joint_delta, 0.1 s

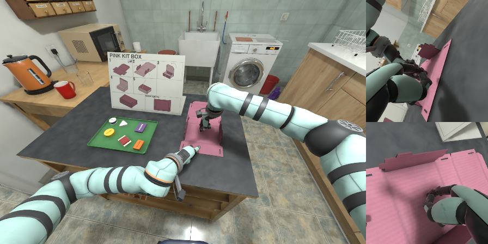R joints 88 41 -66 82 109 -102 74, 565 -88 35, -46 -13 -88, 84 25 -48, 0, tips 28 66 79, 24 94 102, 4 33 54. L joints 55 36 -59 130 31 -92 70, 463 -2 22, 45 -2 -89, -67 66 -35, 0, tips 28 -66 79, 24 -93 102, 4 -33 54. Torso joints 157. Base. Head 2 31. Camera 209 4 470, 70 3 -71, 4 -100 -1

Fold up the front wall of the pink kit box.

R502496496493513491499500t500499500i502497501m500500500 L502498509502532486502501t500499500i500500500m500500500 B500500500
